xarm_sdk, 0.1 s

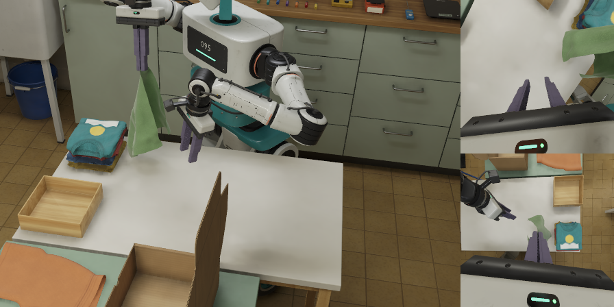R 425 56 362, 17 22 -96, 53 -84 -10, 2. L 400 238 151, 2 -21 -98, -15 -97 20, 40. Base. Camera 1249 1364 1184, -54 -60 -59, -76 65 3
right.set_servo_cartesian([425.5, 56.0, 361.5, -173.8, -15.1, 30.3])
right.set_gripper_position(12)
left.set_servo_cartesian([399.8, 238.1, 150.9, 168.4, -2.9, -8.0])
left.set_gripper_position(266)
base.move(0.0, 0.0, 0.0)

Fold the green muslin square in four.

right.set_servo_cartesian([424.4, 56.1, 376.9, -174.1, -15.7, 29.3])
right.set_gripper_position(0)
left.set_servo_cartesian([406.9, 239.3, 151.3, 168.4, -3.1, -10.0])
